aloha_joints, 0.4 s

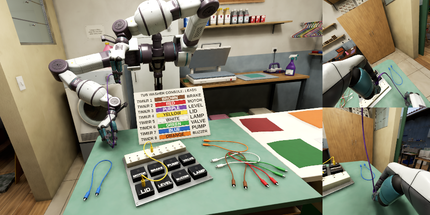R joints 94 74 -118 132 -8 -69 146, 578 -332 36, 49 24 -83, 71 -67 22, 0, tips 21 45 153, 24 71 155, 9 56 79. L joints 141 6 -102 107 80 -75 106, 578 -250 383, 1 -10 -100, -100 1 -1, 0, tips 21 -44 152, 24 -71 155, 9 -56 79. Torso joints 510. Base. Camera 1442 -127 536, -93 8 -35, 11 99 -7
[2.459, 0.098, -1.789, 1.872, 1.389, -1.305, 1.857, 0.00, 0.021, -0.044, 0.152, 0.024, -0.071, 0.155, 0.009, -0.056, 0.079, 1.635, 1.298, -2.052, 2.298, -0.132, -1.202, 2.544, 0.00, 0.021, 0.045, 0.153, 0.024, 0.071, 0.155, 0.009, 0.056, 0.079, 0.510, 0.000, 0.000, 0.000]

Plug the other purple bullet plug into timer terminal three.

[2.427, 0.263, -1.823, 1.946, 1.303, -1.200, 1.849, 0.00, 0.025, -0.063, 0.146, 0.027, -0.053, 0.147, 0.009, -0.056, 0.079, 1.681, 1.345, -2.013, 2.356, -0.061, -1.208, 2.473, 0.00, 0.023, 0.064, 0.146, 0.027, 0.052, 0.147, 0.009, 0.056, 0.079, 0.509, 0.000, 0.000, 0.000]
